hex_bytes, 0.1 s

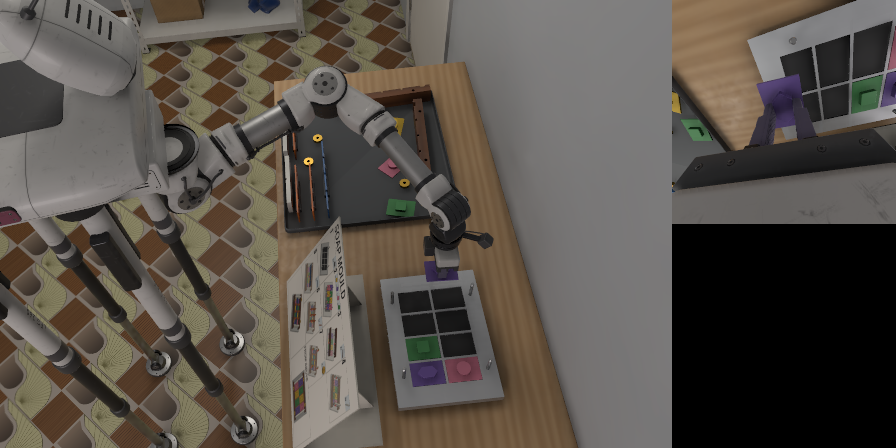R 160 1224 711, 0 100 0, 3 0 -100, 25. Base. Camera 1336, -6 82 57, 100 7 0

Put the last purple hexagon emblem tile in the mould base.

82E86982F81280B7F2D8A800800800
